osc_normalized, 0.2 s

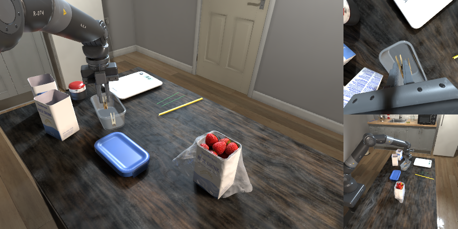R 503 -522 68, -1 0 -100, -48 -88 0, 13. Camera -142 -191 483, 57 -59 -57, -71 -70 2

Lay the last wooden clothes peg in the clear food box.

[0.040, -0.008, -0.155, 0.000, 0.000, 0.000, 0.78]
